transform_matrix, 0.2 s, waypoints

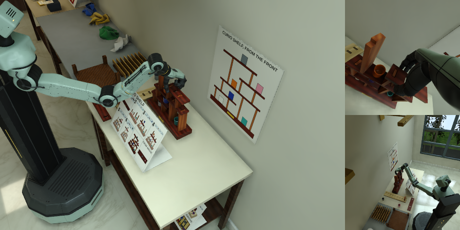R 717 386 1065, 2 -1 -100, 56 83 1, 58, tips 19 16 149, 30 92 150, 8 92 150, -13 51 67. Base. Camera 1157 -763 2111, -25 65 -72, 92 39 4
matrix: -0.825 0.565 0.016 0.717 0.565 0.825 -0.005 0.386 -0.016 0.005 -1.000 1.065; gripper: 0.058; thumb: 0.019 0.016 0.149; index: 0.030 0.092 0.150; middle: 0.008 0.092 0.150; ring: -0.013 0.051 0.067
base: 0.000 0.000 0.000

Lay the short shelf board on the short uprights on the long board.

matrix: -0.825 0.564 0.016 0.717 0.564 0.825 -0.004 0.387 -0.015 0.006 -1.000 1.065; gripper: 0.073; thumb: 0.019 0.009 0.149; index: 0.030 0.103 0.150; middle: 0.008 0.103 0.150; ring: -0.013 0.050 0.075
